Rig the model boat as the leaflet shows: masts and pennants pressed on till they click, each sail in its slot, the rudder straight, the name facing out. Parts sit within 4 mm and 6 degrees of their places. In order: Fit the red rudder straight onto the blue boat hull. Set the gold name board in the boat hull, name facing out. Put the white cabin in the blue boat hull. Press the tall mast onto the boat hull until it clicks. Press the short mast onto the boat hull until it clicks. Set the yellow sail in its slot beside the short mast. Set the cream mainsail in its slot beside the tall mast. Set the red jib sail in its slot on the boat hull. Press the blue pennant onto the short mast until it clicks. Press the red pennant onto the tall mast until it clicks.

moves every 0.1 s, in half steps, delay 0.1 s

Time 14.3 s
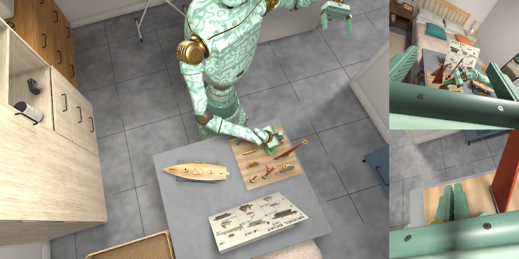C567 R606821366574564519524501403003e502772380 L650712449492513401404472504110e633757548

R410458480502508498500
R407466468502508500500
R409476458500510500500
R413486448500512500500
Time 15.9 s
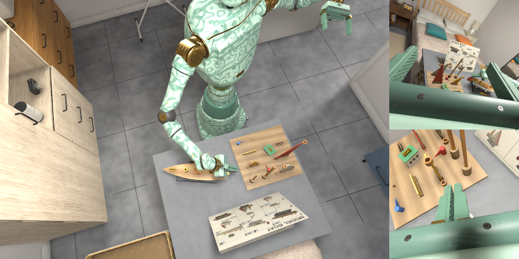C567 R541819319577564495493501400003e457760376 L650712449492513401404472504110e633757549

hold
hold
hold
R500504500498500500500
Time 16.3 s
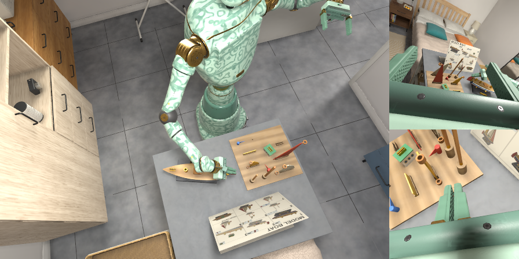C567 R540820317577564495492501400003e458761376 L650712449492513401404472504110e633757548

R502508500
R502510502
R500510502
R500510500
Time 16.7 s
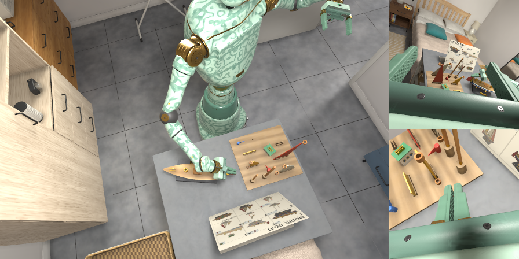C567 R540822318577563494492500400003e459762376 L650712449492513401404472504110e633757548

R500514500500500500500
hold
hold
hold
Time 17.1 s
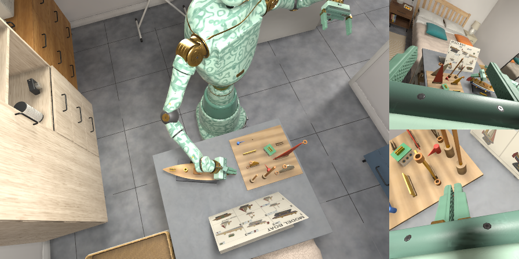C567 R541822317577563494492500400003e460762376 L650712449492513401404472504110e632757549

R496510502
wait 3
R498510502
hold
hold
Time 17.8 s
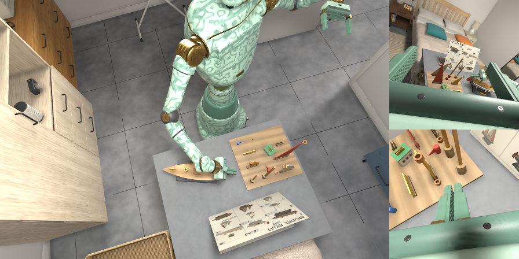C567 R541822317577563494492500400003e460763376 L650712449492513401404472504110e633757548

hold
R498510502
hold
hold
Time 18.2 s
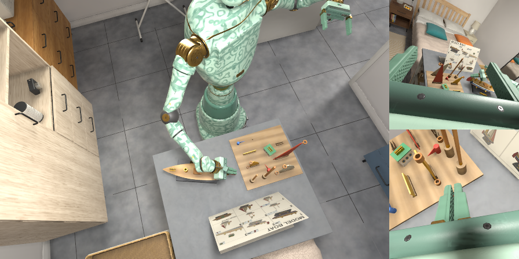C567 R541822317577563494492500400003e460763376 L650712449492513401404472504110e633757548

hold
R498500502
R498492502
R498490500
hold
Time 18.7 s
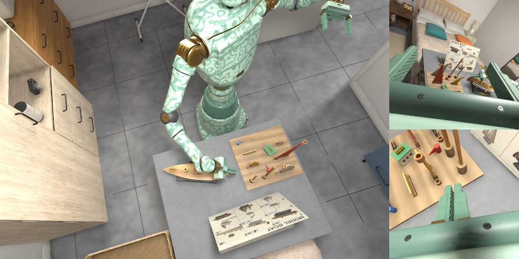C567 R541822318577563494492500400003e459762376 L650712449492513401404472504110e633757548

hold
hold
R498498500500500496500
R498498500498500494500
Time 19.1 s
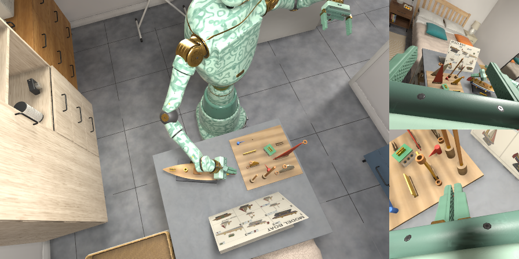C567 R541821318577563494492500400003e459762376 L650712449492513401404472504110e633757548

R500498500498500494500
R500498500500500492500
R500502500500502492500
R500504500500502494500
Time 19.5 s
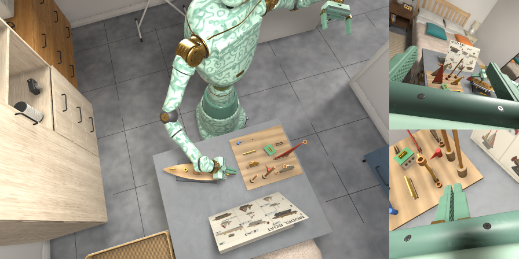C567 R540821318580559493492500400003e459763377 L650712449492513401404472504110e633757548

R500506500
R500510502
R500510500
R500514500
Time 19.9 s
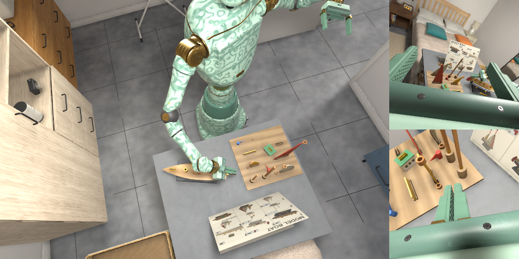C567 R540822318582557493491500400003e459765378 L650712449492513401404472504110e633757548

hold
hold
hold
R498502502
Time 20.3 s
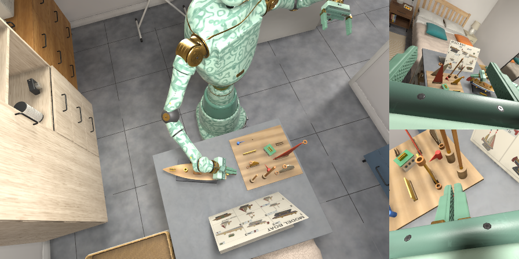C567 R541822317582556493491500400003e460765378 L650712449492513401404472504110e632757549

R498494502
hold
R498494500
hold
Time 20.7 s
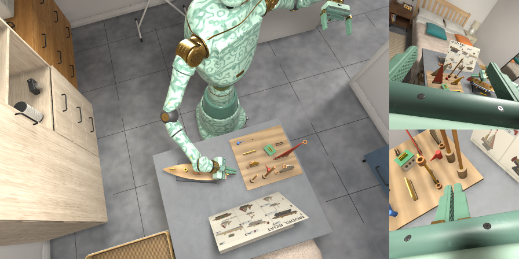C567 R540821318582557493491500400003e459764378 L650712449492513401404472504110e633757548

hold
R500502502500498496500
R500504502500498494500
R500506500500500496500
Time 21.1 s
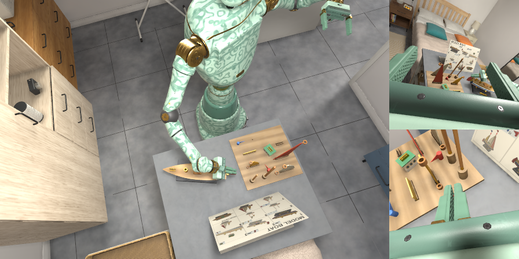C567 R540821318583555493492500400003e459765379 L650712449492513401404472504110e633757548

R500508500
R500510500
R500514502
hold
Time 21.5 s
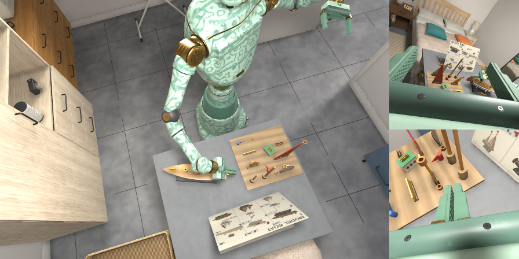C567 R541822318584554493492500400003e460765379 L650712449492513401404472504110e633757548

hold
hold
R500504502
R498496502
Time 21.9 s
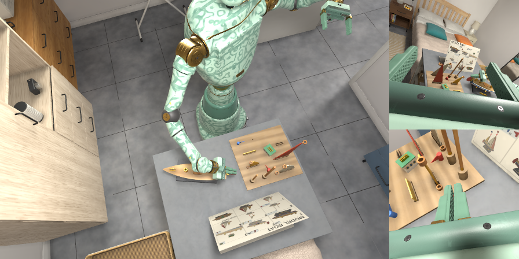C567 R541822318584554493492500400003e460766379 L650712449492513401404472504110e632757549

R498494502
R500494500
hold
hold
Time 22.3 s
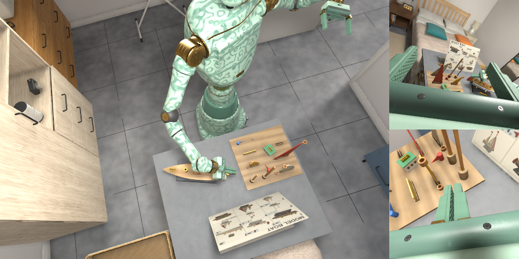C567 R541821318584554493492500400003e459765379 L650712449492513401404472504110e633757548

R498502500500500498500
R496506498500500496500
R496508498
R500508500
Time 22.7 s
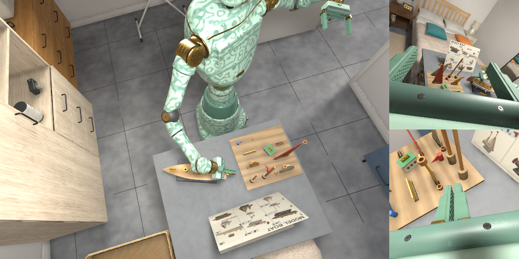C567 R540822318585553493492501400003e460766379 L650712449492513401404472504110e633757548

R500510500
R500514502
hold
hold
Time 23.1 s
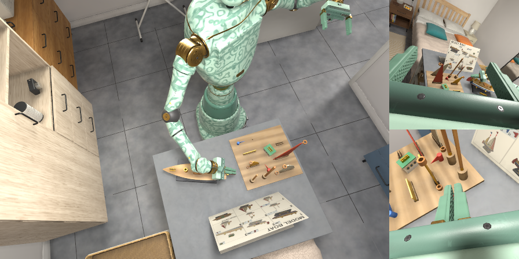C567 R540822318585553493492500400003e461766379 L650712449492513401404472504110e632757548

R500504502
R500496502
R498494502
R498494502
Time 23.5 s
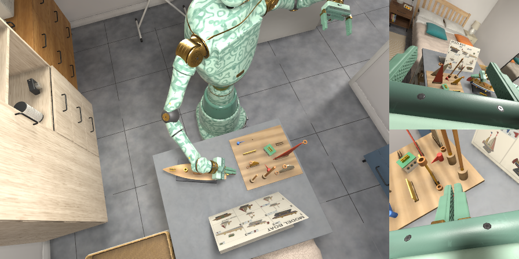C567 R540822318585553493492500400003e460766379 L650712449492513401404472504110e633757548

hold
hold
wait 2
R498500498
hold
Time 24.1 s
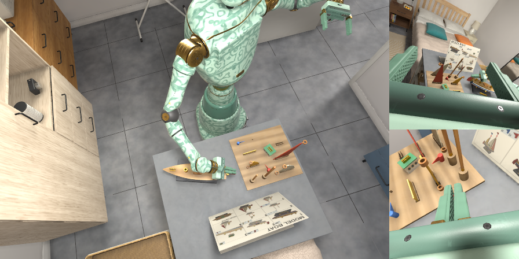C567 R540821318585553493492501400003e459766379 L650712449492513401404472504110e633757548

R498500498
hold
hold
R500504496
R502506496
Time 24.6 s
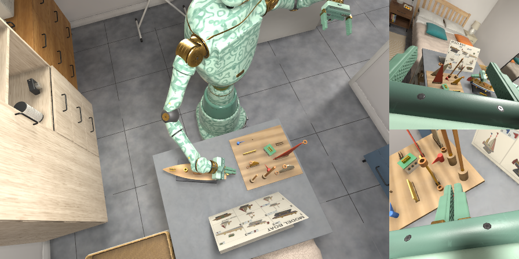C567 R540821318585553493492501400003e460766379 L650712449492513401404472504110e633757549

R502508498
R502508498
R500510500
R500512500
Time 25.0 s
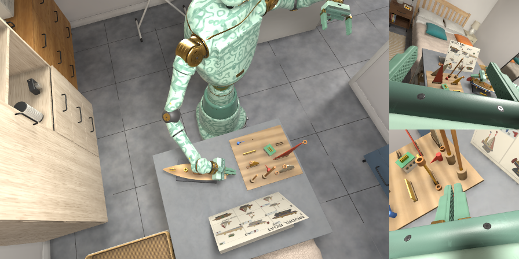C567 R540822317585553493492501400003e461766379 L650712449492513401404472504110e633757548

hold
hold
hold
hold
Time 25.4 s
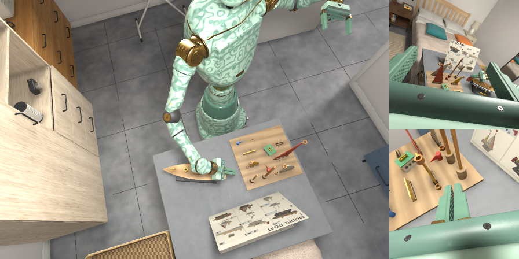C567 R540823317585553493492500400003e462766379 L650712449492513401404472504110e633757548

R502508500
R502514500
R502518502
R504518502
R504518500
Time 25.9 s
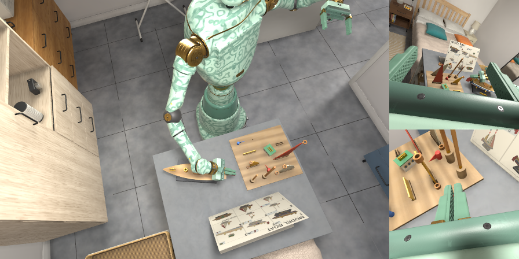C567 R540825317585553493492500400003e463767379 L650712449492513401404472504110e633757548

R504518500
R504516502
hold
hold
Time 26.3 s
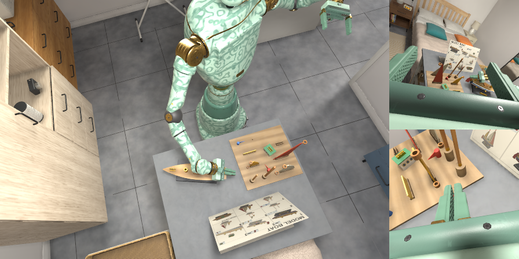C567 R540826317585553493491500400003e464767379 L650712449492513401404472504110e633757548

hold
R502504500
R500500500500500500511
hold
hold
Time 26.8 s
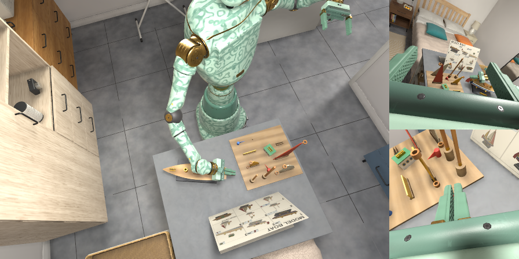C567 R540826317585553493492500400004e463767379 L650712449492513401404472504110e633757548

R500498500
hold
hold
hold
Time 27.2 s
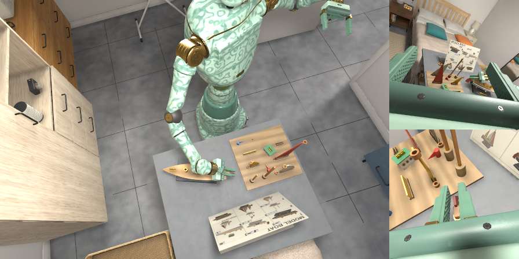C567 R540826317585553493492500400014e463767379 L650712449492513401404472504110e633757549

R500500500500500500508
hold
hold
hold
R494496502
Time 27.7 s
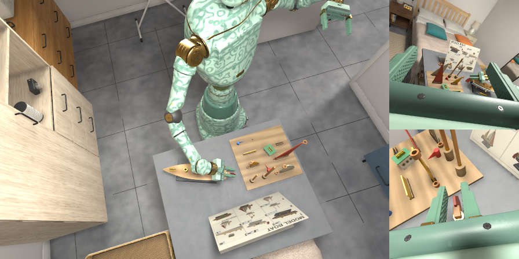C567 R540826317585553493492500400022e463767379 L650712449492513401404472504110e633757548

R482490502
R470482503
R462476505
R460476505
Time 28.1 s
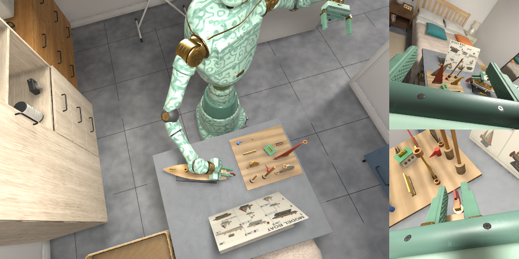C567 R535823317584553493491500400022e459766380 L650712449492513401404472504110e633757548

R466482503
R480488500
hold
hold
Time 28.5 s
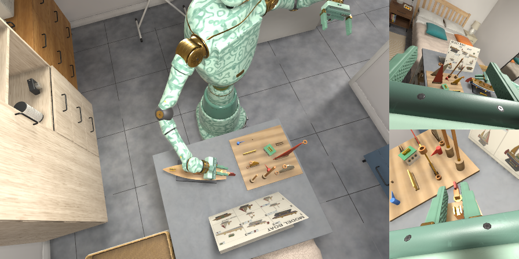C567 R529820318585553493491500400022e453763381 L650712449492513401404472504110e633757548

R500500500
hold
R502498504500504500500
R510494512502510500500e484506516
R518488520502518502500e475502525
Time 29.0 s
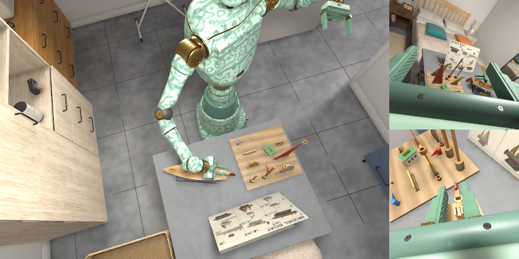C567 R530820318584553491489500401022e452763381 L650712449492513401404472504110e633757548

R527482527502526502500
R531478531502530502500
R531480533502528502500
R531480531502526502540e480482498
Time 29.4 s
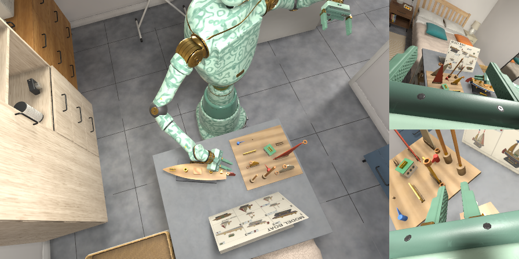C567 R536816324580555476470501404022e445761386 L650712449492513401404472504110e632757548

R531482531504524500540e492508514
R531480531504522498540e505540538
R525482525502522500540e515556552
R518486516500520502536e521550548
